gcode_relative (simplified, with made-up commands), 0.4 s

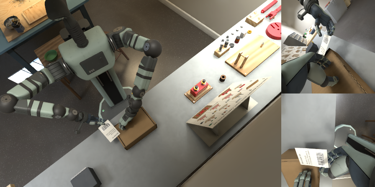R 405 -137 122, 57 73 -39, -43 -15 -89, 25, tips 12 21 104, 18 58 105, 3 58 105, -10 58 102. L 461 -14 86, 1 0 -100, -13 99 0, 40, tips 12 -13 104, 18 -66 105, 4 -66 106, -11 -67 102. Base. Camera 903 20 1170, -46 11 -88, 49 86 -15

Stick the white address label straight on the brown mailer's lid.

T1 G91 G1 X5.9 Y-22.1 Z3.7 A0.2 B0.0 C0.1 S55.3
T1 M100 (thumb) -0.1 -10.2 0.1
T1 M100 (index) 0.0 10.5 0.1
T1 M100 (middle) 1.0 17.9 0.1
T1 M100 (ring) 0.0 10.5 0.1
T2 G91 G1 X-8.7 Y66.3 Z48.1 A0.0 B0.0 C0.0 S62.3
T2 M100 (thumb) 0.5 9.3 -0.8
T2 M100 (index) 0.0 -7.8 0.0
T2 M100 (middle) 0.1 -5.9 -1.0
T2 M100 (ring) 0.0 -6.7 0.0
